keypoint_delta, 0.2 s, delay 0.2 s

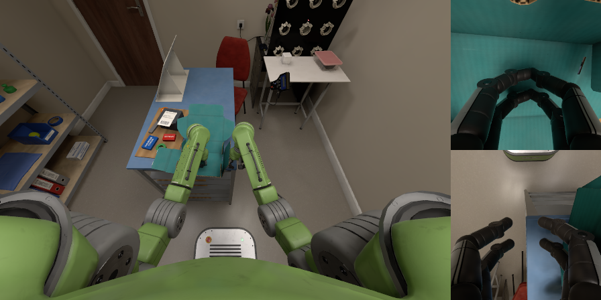R 63 700 363, -2 100 0, -100 -2 0, 35, tips 19 -26 146, 18 25 146, -18 29 147, -18 -26 147. L -143 717 375, -14 99 1, -99 -14 1, 0, tips 18 9 146, 18 1 142, -18 1 142, -18 9 147. Base. Head 0 57. Camera 1574, 0 84 54, 100 0 0

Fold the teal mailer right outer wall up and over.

R501501499484500501526502501t500511500i500490500m500486500r500511500 L500505500500500497500500497t500498498i500496501m500496501r500491496 B500500500
